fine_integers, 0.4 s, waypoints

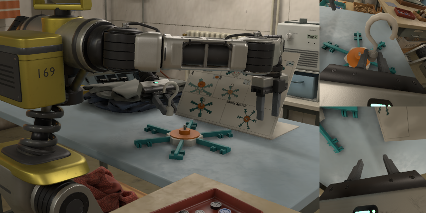R 551 -300 903, 0 0 -100, 99 -17 0, 58. L 379 -47 903, -23 -85 -48, -96 26 0, 27. Base. Camera -566 -936 1269, 69 68 -26, 70 -71 0
55056,-29970,90343,23969,20288,-20,5767,37928,-4687,90269,13153,-17201,7806,2676,0,0,0

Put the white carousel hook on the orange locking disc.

55050,-29977,90348,23972,20286,-17,5767,36202,-6695,88095,11918,-16808,7889,0,-1,3,1
